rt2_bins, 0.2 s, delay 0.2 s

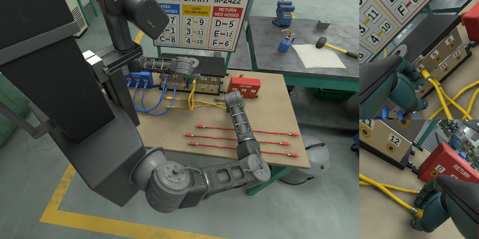R 658 -123 835, 4 -6 -100, 94 34 2, 29, tips 15 25 124, 24 69 125, 7 69 125, -10 40 66. L 547 109 966, -1 8 -100, -90 -43 -2, 28, tips 15 -25 124, 24 -68 125, 6 -69 125, -10 -40 66. Base. Camera -27 -354 1652, 42 39 -82, 68 -73 0

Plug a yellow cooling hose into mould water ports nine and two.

0 128 128 128 128 128 128 203 128 128 128 128 128 128 128 128 128 128 128 128 128 128 128 128 128 128 180 128 128 128 128 128 128 128 128 128 128 128 128 128 128 128
